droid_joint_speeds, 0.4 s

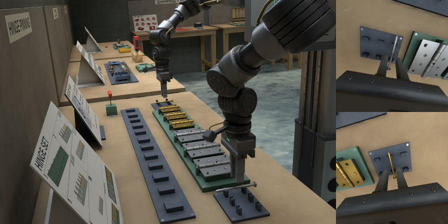R joints 83 68 -121 93 -53 -4 -69, 409 -534 57, 0 0 -100, 6 -100 0, 22. L joints 82 53 -124 121 -56 -24 -25, 356 348 57, 0 0 -100, 6 -100 0, 22. Torso joints 923. Base. Camera 652 1135 514, -14 -94 -31, -98 17 -6

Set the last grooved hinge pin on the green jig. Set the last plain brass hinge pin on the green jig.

[-0.01, 0.00, 0.00, -0.01, 0.01, 0.00, -0.01, 0.80, -0.01, 0.00, 0.00, -0.01, 0.01, 0.00, 0.00, 0.80, 0.000, 0.000, 0.000, 0.000]
